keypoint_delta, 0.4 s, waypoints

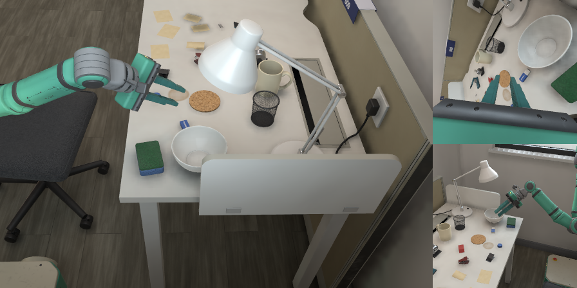R -64 747 840, 62 65 44, -44 76 -48, 30. Camera 895, 4 74 67, 100 -6 0

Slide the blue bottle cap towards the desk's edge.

R512499503467510528487504508
